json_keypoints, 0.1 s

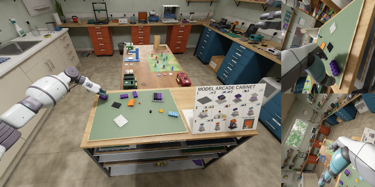R 519 -417 617, 72 69 -12, 61 -70 -38, 119, tips 21 -14 152, 30 130 154, 6 130 155. L 801 252 61, 43 -26 -87, 48 87 -2, 52, tips 22 -9 153, 22 -107 154, 8 -55 93. Camera 141 -6 670, 72 -5 -69, -7 -100 0
{"right": {"points": [433.3, -499.8, 631.4, 477.1, -368.8, 643.6, 561.5, -465.8, 590.8], "thumb": [21.3, -13.6, 151.9], "index": [30.0, 129.6, 153.6], "middle": [5.7, 130.2, 154.5]}, "left": {"points": [750.3, 283.0, 165.0, 818.7, 283.7, 60.1, 784.0, 221.0, 61.5], "thumb": [21.7, -8.8, 153.0], "index": [21.5, -107.0, 154.3], "middle": [8.5, -54.7, 92.5]}}

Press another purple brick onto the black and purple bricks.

{"right": {"points": [433.3, -499.7, 631.3, 477.0, -368.6, 643.5, 561.4, -465.6, 590.7]}, "left": {"points": [750.3, 282.6, 164.5, 818.6, 283.6, 59.6, 783.9, 220.8, 60.9], "thumb": [21.8, -8.5, 153.0], "index": [21.5, -107.2, 154.2], "middle": [8.5, -54.7, 92.6]}}
